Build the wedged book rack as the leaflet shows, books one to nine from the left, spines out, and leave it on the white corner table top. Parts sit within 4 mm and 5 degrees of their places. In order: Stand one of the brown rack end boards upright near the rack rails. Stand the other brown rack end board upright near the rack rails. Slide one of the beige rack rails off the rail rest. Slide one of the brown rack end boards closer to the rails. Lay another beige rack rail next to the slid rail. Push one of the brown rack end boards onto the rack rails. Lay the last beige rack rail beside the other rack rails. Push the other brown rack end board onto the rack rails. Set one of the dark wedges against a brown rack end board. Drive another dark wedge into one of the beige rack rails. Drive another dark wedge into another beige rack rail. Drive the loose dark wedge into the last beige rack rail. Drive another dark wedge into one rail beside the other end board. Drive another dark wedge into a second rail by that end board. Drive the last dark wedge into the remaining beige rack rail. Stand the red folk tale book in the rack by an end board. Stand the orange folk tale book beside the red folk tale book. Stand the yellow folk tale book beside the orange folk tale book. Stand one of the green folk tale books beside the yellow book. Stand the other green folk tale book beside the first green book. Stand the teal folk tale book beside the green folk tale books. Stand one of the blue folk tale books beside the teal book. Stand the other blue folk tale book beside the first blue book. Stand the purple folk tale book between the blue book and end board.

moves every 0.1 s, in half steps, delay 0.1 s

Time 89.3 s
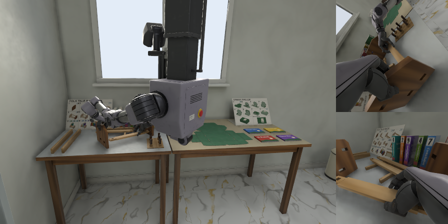C516 R437651599451581468440495580034t515522624i523571625m505570625r488543556l472540551e535631540 L379628564476593529417496445012t515471624i521443625m505445626r489447622l471448609e429582489

R509498505 L506498506
R501500503
hold
hold
hold
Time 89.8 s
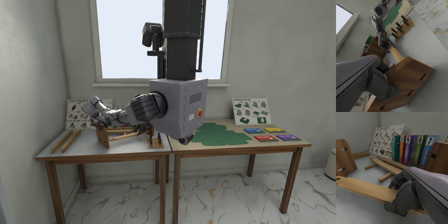C516 R437651599451581468440495580034t515522624i523571625m505570625r488543556l472540551e535631541 L379628564477593528417496445012t515471624i521443625m505445626r489447622l471448609e429582489

hold
hold
L506502502501502503500
L510506503501504503500
L508508502
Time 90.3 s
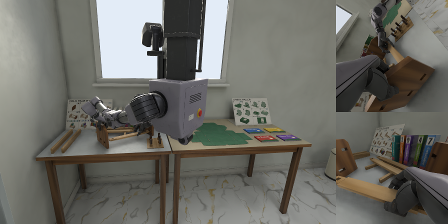C516 R437651599451581468440495580034t515522624i523571625m505570625r488543556l472540551e535631541 L380629564476593529416495446012t515471624i521443625m505445626r489447622l471448609e430583489

L502506501499502502500
L499504502
L499500502r501508496l500499500
hold
Ll500501500
hold
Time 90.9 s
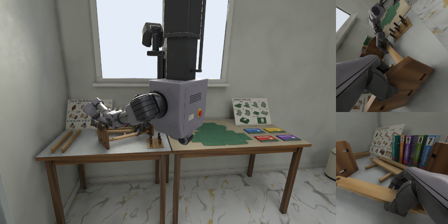C516 R437651599451581468440495580034t515522624i523571625m505570625r488543556l472540551e535631541 L380630565476593529415494447012t515471624i521443625m505445626r489447622l471449609e430583489

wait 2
L500500500
L500506500
L500512500
L500514500
hold
L501514498
hold
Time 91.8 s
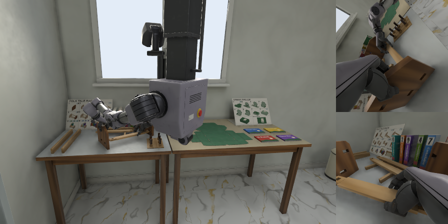C516 R437651599451581468440495580034t515522624i523571625m505570625r488543556l472540551e535631541 L380631565475592529416494447012t515471624i521443625m505445625r489447622l471449609e431584489

hold
R496500492500496500500
R490502486500492500500
R489504484501492498500
R490502484501492498500
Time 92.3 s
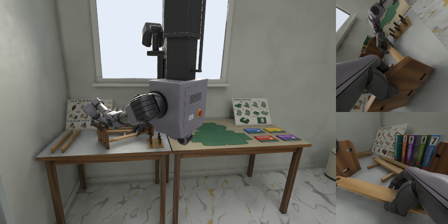C516 R435652596453581466437495577034t515522624i523571625m505570625r488543556l472540551e533631540 L380631565475592529416494447012t515471624i521444625m505445625r489447622l471449609e431584489

R492500491
hold
hold
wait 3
R499500496
R496498492 Lm500508496r500506497l500501500
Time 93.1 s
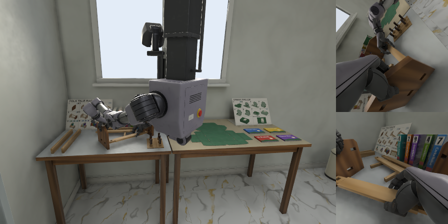C516 R434652595454582466435495576034t515522624i523571625m505570625r488543556l472540551e532631539 L380631565475592529416494447012t515471624i521444625m505445625r489447622l471449609e431584489

R494498492
R492500493
R492500493
R492498493
R491500495
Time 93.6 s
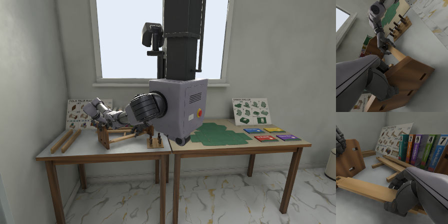C516 R432652593454582466435495576034t515522624i523571625m505570625r488543556l472540551e529632537 L380631565475592529416494447012t515471624i521444625m505445625r489447622l471449609e431584489

R491502495501500503500
R492502493
R494502494
R493500496
R494500494499498502500
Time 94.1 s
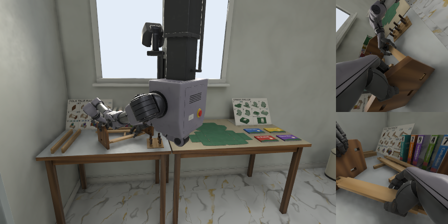C516 R430652591453581466435494576034t515522624i523571625m505570625r488543556l472540551e527632535 L380631565475592529416494447012t515471624i521444625m505445625r489447622l471449609e431584489

R492500491
R492500493
R492500493
R494500494
R494500494
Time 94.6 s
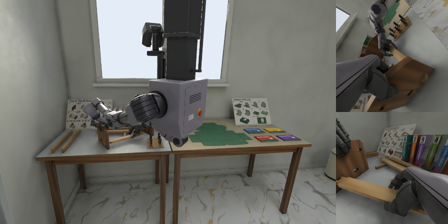C516 R427652589453581466435494576034t515522624i523571625m505570625r488543556l472540551e525632533 L380631565475592529416494447012t515471624i521444625m505445625r489447622l471449609e431584489

R494500494
R492500493497500501500
R492502493
R494502494
R494502494499500502500 L501514498
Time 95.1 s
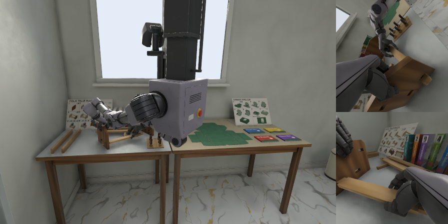C516 R425653588452581465435494576034t515522624i523571625m505570625r488543556l472540551e523632531 L380631565475592529416494447012t515471624i521444625m505445625r489447622l471449609e431584489

R494502494
R494504492497500501500
R492504493497500503500
R492502493
hold
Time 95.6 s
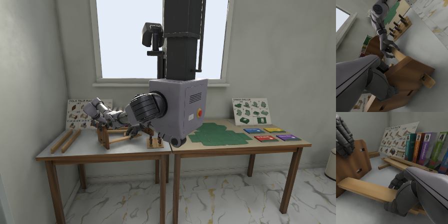C516 R423653586451579464435494576034t515522624i523571625m505570625r488543556l472540551e522631530 L380631565475592529416494447012t515471624i521444625m505445625r489447622l471449609e431584489

R499500497
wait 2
Rt502516496i500491498m500493498
Rt499500500i500499500m500499500
Rt500499500i500501500m500501500
hold
Rt501500500i500501500m500501500
Ri500501500m500501500
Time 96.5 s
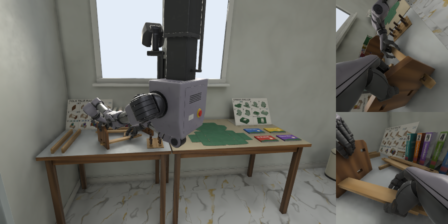C516 R423653586451579464435494576039t515519624i523573625m505572625r488543556l472540551e522631530 L380631565475592529416494447012t515471624i521444625m505445625r489447622l471449609e431584489

Rt501496500i500505500m500505500
Rt500492500i501509500m500508500r500498505l500499504
Rt500493500i501507500r500499505
Rt500497500i500503500r500499505l500499504
Rr500499506l500499504
Rt500501500l500499504
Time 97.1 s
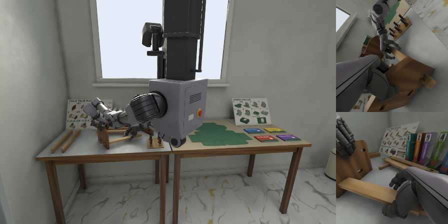C516 R423653586451579464435494576053t515512624i524581625m505580625r489541561l473539555e522631529 L380631565475592529416494447012t515471624i521444625m505445625r489447622l471449609e431584489

R500490500l500499504
R500470500l500499502
R495458509501504496500r500500501
R483456526504512493500
R465468548506524487500
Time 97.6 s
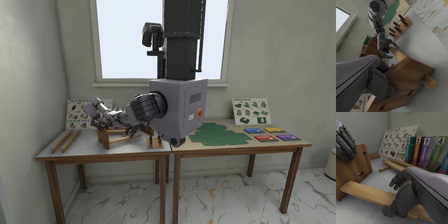C516 R422647587451580466437495578053t515513624i524580625m505580625r489540566l473538559e517630531 L380631565475592529416494447012t515471624i521444625m505445625r489447622l471449609e431584489

R452488570509534480500
R441500584510540476500
R435502590513544475500
R438502585514542475500
R443502578514540477500
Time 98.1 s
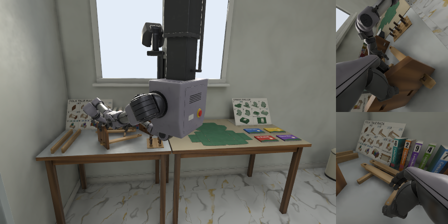C516 R408645609460591488466497594052t515513624i524580625m505580625r489540566l473538559e493617539 L380631565475592529416494447012t515471624i521444625m505445625r489447622l471449609e431584489

R454502565511534480500 Lt502467487m500507497l499501499
R466502546509524486500
R481504527507514492500 Ll499502499
Ll499501500
Ll499500500
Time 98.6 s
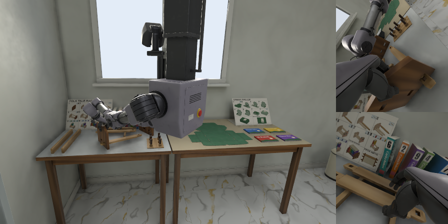C516 R398645623472596503487493599052t515513624i524580625m505580625r489540566l473538559e480602547 L380631565475592529416494447012t515471624i521444625m505445625r489447622l471449608e431584489

Ll499501500
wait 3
Ll499501500
R503500499 Ll499501499
Ll499502499
Ll499501500
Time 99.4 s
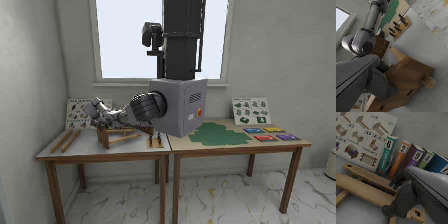C516 R399645623471596503487493599052t515513624i524580625m505580625r489540566l473538559e480603547 L380631565475592529416494447012t515471624i521444625m505445625r489447622l471449609e431584489

Ll499500500
Ll499500500
R502504501 Lt503467487l499501500
R502524501 Ll499501500
R503542499498498499500 Ll499501500
R503546499 Ll499502499
R501540498 Ll499501500
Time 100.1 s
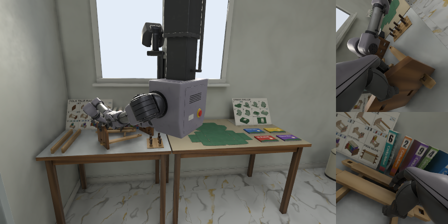C516 R399653623472596502486494599052t515513624i524580625m505580625r489540566l473538559e481603547 L380631565475592529416494447012t515471624i521444625m505445625r489447622l471449609e431584489

R501522498 Ll499501500
R503510499 Lr500505497l499501500
Ll499502499
Ll499502499
Rt500502500i500498500m500499501 Ll499501500
Rt500505500i500495500m500496500 Lr500504498l499500500
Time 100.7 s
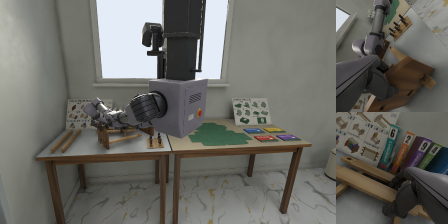C516 R399654623471596503487492599051t515513624i523580626m505579625r489540566l473538559e481603547 L380631565475592529416494447012t515471624i521444625m505445625r489447621l471449609e431584489

Ll499500500
Rt500505500i500495500m500495500 Ll499501500
Rt500504500i499495500 Ll499501500
Rt500504500i499495500 Ll499501500
Rt500504500i500500499m500496500 Ll499502499
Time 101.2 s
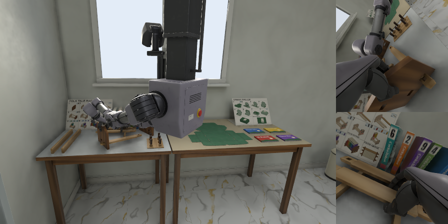C516 R399655623472596503486493599039t515520624i523573626m505574625r489540566l473538559e481603547 L380631565475592529416494447012t515471624i521443625m505445625r489447621l471449609e431584489

Rt500499500i500501500m500496500 Ll499502499
Rm500495500 Ll499501500
Rt500506499i500496500m500498499 Ll499500500
Rt501521495i499490498m500494497r500500497l500500498 Ll499501500
Rt503532490i499485496m500489495 Ll499501500
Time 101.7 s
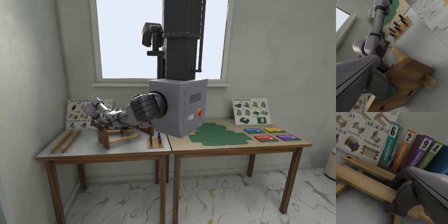C516 R399655622472596502486494599036t515521624i523572625m505572625r489540566l473538559e481603548 L380631565475592529416494447012t515471624i521443625m505445625r489447621l471449609e431584489

R503498499t503532489i499485496m500486495r500500497l500500497 Ll499501500
R514484496501500504500t504532490i499483496m500484495r500500497 Ll499502499
R531472489499498510500t504531490r500500497l500500498 Ll499502499
R559472473498494508500r500500497l500500498 Ll499501500
R585474458499490504500m500485495r500500497l500500498 Ll499500500
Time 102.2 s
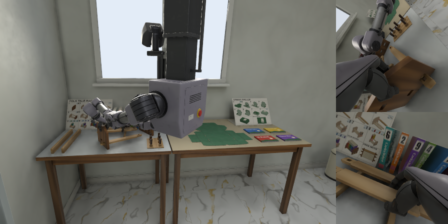C516 R406650620467594501485494599034t514522624i523572625m505571625r489540560l473538555e488612542 L380631565475592529416494447012t515471624i521443625m505445625r489447621l471449609e431584489

R593486446498486499500 Ll499501500
R588496443498482499500r500501497l500501498 Ll499501500
R560506457498470499500 Ll499501500
R532514479500460500500 Ll499502499
R505514497500458500500r500501499l500501498 Ll499502499
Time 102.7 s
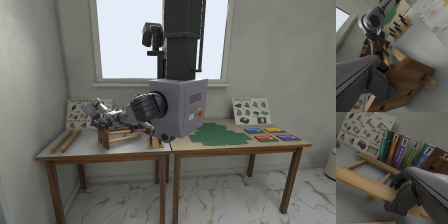C516 R424650608468594493463494593034t514522624i523572625m505571625r488541557l473539553e507626534 L380631565475592529416494447012t515471624i521443625m505445625r489447621l471449609e430583489

R492514504497458501500 Ll499501500
R485510506497466501500 Ll498500500
R488506504500476500500r500501499l500501499 Ll499501500
R493504502500486500500 Ll499501500
Ll499501500
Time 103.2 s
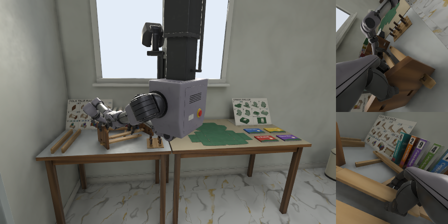C516 R422653608471594484439494579034t514522624i523572625m505571625r488542556l472540550e509625541 L380631565475592529416494447012t515471624i521443625m505445625r489447621l471449609e431584489

Ll499502499
Lr500504499l499502499
Ll499501500
Ll498500500
R500500500497500501500 Ll498501500
R496500499497496503500 Lr500505498l499501500
R492498499496492505500 Ll499501500
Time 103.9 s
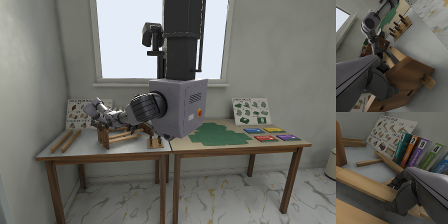C516 R421653608470594483438495578034t514522624i523572625m505571625r488543555l472540550e509625542 L380631565475592529416494447012t515471624i521443625m505445625r489447622l471449609e431584489

Ll499501500
Ll499502499
Ll499502499
Ll499501500
Ll498500500
Ll498501500
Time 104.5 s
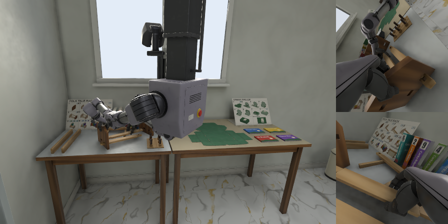C516 R421652608469593481436495577034t514522624i523572625m505571625r488543555l472540550e509624543 L380631565475592529416494447012t515471624i521443625m505445625r489447622l471449609e431584489

Ll499501500
R497502497 Ll499501500
R494502494 Ll499501500
R492502491 Ll499502499
R494502492 Ll499502499
R494500494t505532489 Ll499501500
R492498493 Ll498500500
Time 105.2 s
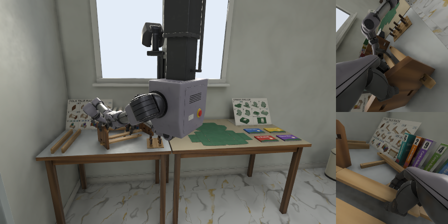C516 R419653606469593481436495577034t514522624i523572625m505571625r488543555l472540550e507624542 L380631565475592529416494447012t515471624i521443625m505445625r489447622l471449608e431584489

R492498493 Ll498500500
R494500492 Ll499501500
R494500494 Ll498501500
R492500493 Ll499501500
R492500493 Ll499502499
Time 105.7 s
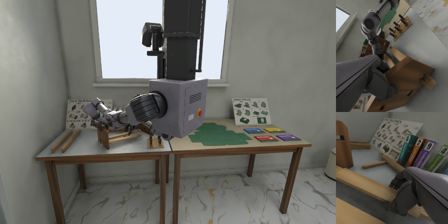C516 R416653605469593481436495577034t515522624i523572625m505571625r488543555l472540550e505624540 L380631565475592529416494447012t515471624i521443625m505445625r489447622l471449609e431584489

R494500494 Ll499501500
R494500494 Ll498501500
R492500491 Ll498501500
R492500491 Ll499502499
R494500494 Ll499502499
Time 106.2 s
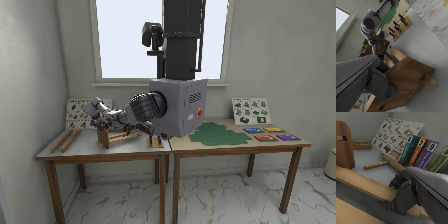C516 R414653603469593481436495577034t515522624i523572625m505571625r488543555l472540550e503623538 L380631565475592529416494447012t515471624i521443625m505445625r489447622l471449609e431584489

R494500494497500501500 Ll498501500
R492500493 Ll498500500
R492500493 Ll498500500
R494502494 Ll498501500
R494502494 Ll498501500
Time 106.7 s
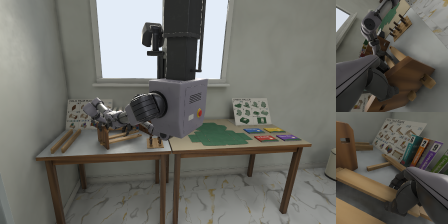C516 R412653601469593480436495577034t515522624i523572625m505571625r488543555l472540550e502623537 L380631565475592529416494447012t515471624i521443625m505445625r489447622l471448608e431584489

R494502494499500502500 Ll500499500
R494504494
R494506492497500501500
R494504492
R494502494497502503500
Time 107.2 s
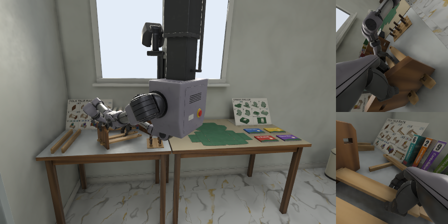C516 R410654599468592479436495577034t515522624i523572625m505571625r488543555l472540550e501622536 L380631565475592529416494447012t515471624i521443625m505445625r489447622l471448609e431584489

hold
hold
R497500497500498500500
hold
hold
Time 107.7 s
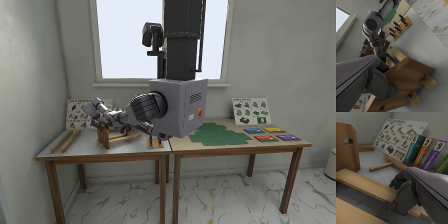C516 R409654599467592479436495577034t514522624i523572625m505571625r488543555l472540550e501622536 L380631565475592529416494447012t515471624i521443625m505445625r489447622l471448609e431584489

hold
R497502495t503517496i499492498m500493498
Rt501500500i500499500m500499500
Rt500499500i500501500m500501500
hold
R499500497500500500500t500501500i500501500m500501500
Rt501500500i500501500m500501500
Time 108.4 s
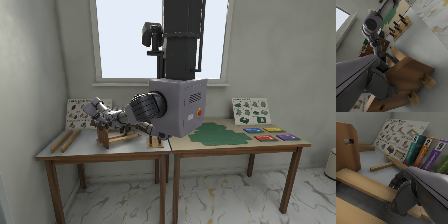C516 R409654599467592479436495577039t514520624i523573625m505573625r488543555l472540550e500622536 L380631565475592530416494447012t515471624i521443625m505445625r489447622l471448609e431584489

Rt500496500i500505500m500505500r500500501
Rt501491500i501508500m500509500r500498505l500499504
Rt500493500i501506500m500507500r500497506l501498506
Rt500496500m500503500r500498507l501498506
Rr500499506l500499505
Rt500501500r500500504
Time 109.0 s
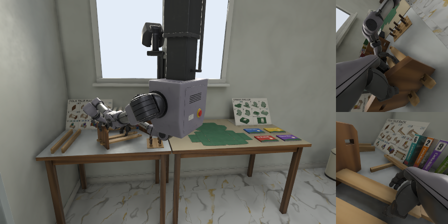C516 R409654599467592479436495577054t515512624i524581626m505581625r489540562l473538556e500622536 L380631565475592530416494447012t515471624i521443625m505445625r489447622l471448609e431584489

R501490498l500500502
R503468499r500500501
R504456508500508500500
R507456523498520499500l500500501
R510468539499532497500
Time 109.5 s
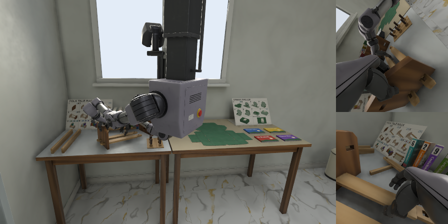C516 R409647600466592480440495580053t515513624i524581626m505581625r489540566l473538559e499621537 L380631565475592530416494447012t515471624i521443625m505445625r489447622l471448609e431584489

R515484556499542496500
R517498563497550497500
R517500564499554497500
R517500564499552496500
R517500564499552496500
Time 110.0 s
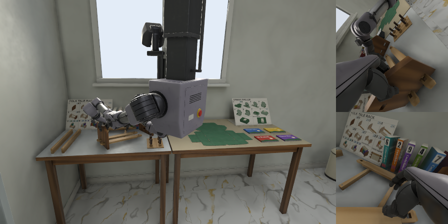C516 R413644616463593493479498598052t515513624i524581626m505581625r489540566l473538560e495617542 L380631565475592530416494447012t515471624i521443625m505445625r489447622l471448609e431584489

R516500566499552496500
R514500559499548496500
R514500549499542497500
R510500535499530497500
R506502521501518498500
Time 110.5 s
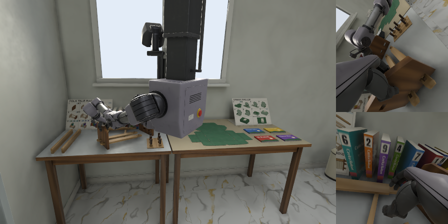C516 R417644633466594507522500598052t515513624i524581626m505581625r489540566l473538560e488608550 L380631565475592530416494447012t515471624i521443625m505445625r489447622l471448609e431584489

hold
R503502499
hold
hold
hold
R501520503
